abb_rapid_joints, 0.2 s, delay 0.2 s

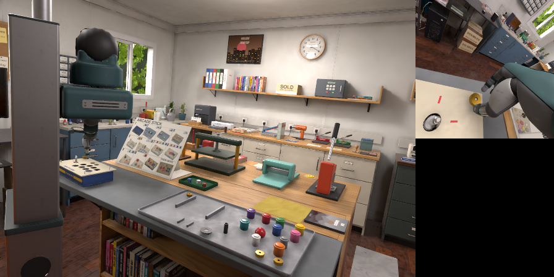R joints -79 78 73 -8 0, 171 647 77, 0 0 -100, 19 98 0, 20, tips 11 20 124, 15 68 125, 7 43 74. Torso joints 860. Base. Camera -137 -837 452, 58 80 -16, 82 -57 9
MoveAbsJ [-79.0,77.8,73.5,-8.2,-0.1], vmax, fine, tool0;
g_MoveTo 20.3;
Set_thumb [11.4,20.3,124.4];
Set_index [15.0,68.1,125.0];
Set_middle [6.6,43.1,73.9];
Set_torso [860.5];
Set_base [0.0,0.0,0.0];

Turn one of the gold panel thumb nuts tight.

MoveAbsJ [-80.9,75.6,79.1,-11.7,0.1], vmax, fine, tool0;
g_MoveTo 14.8;
Set_thumb [16.7,27.1,124.2];
Set_index [15.0,68.7,125.3];
Set_middle [6.6,43.5,73.6];
